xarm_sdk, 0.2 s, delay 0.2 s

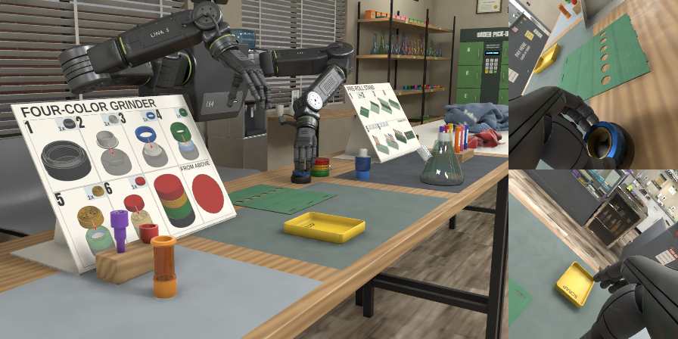R 456 -340 248, 0 0 -100, 100 0 0, 81, tips 13 -10 103, 18 89 104, 3 89 105, -11 90 102, -24 88 86. L 375 34 40, 1 0 -100, -41 91 0, 41, tips 12 -14 104, 18 -67 105, 3 -67 104, -11 -63 103, -23 -64 91. Base. Camera 1130 -1302 319, -56 81 -18, 83 56 0
right.set_servo_cartesian([455.5, -339.9, 247.9, -179.9, -0.1, 90.0])
right.set_gripper_position(850)
right.move_thumb(12.5, -10.3, 103.3)
right.move_index(17.8, 89.0, 104.3)
right.move_middle(3.3, 89.5, 105.3)
right.move_ring(-10.6, 89.9, 102.2)
right.move_little(-23.7, 87.8, 85.8)
left.set_servo_cartesian([374.9, 34.2, 40.2, -179.8, 0.4, -155.7])
left.set_gripper_position(430)
left.move_thumb(12.5, -13.6, 103.8)
left.move_index(17.9, -67.0, 104.6)
left.move_middle(3.4, -66.9, 104.3)
left.move_ring(-10.8, -62.9, 102.5)
left.move_little(-23.0, -63.8, 91.4)
base.move(0.0, 0.0, 0.0)

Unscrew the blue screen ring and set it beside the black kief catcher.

right.set_servo_cartesian([456.1, -339.9, 247.6, -179.9, -0.1, 90.0])
left.set_servo_cartesian([375.8, 34.2, 32.6, -180.1, 0.3, -118.1])
left.set_gripper_position(273)
left.move_thumb(13.0, -19.2, 103.4)
left.move_index(17.8, -64.5, 104.6)
left.move_middle(3.5, -65.0, 104.6)
left.move_ring(-10.8, -63.3, 102.4)
base.move(0.1, 0.0, 0.0)
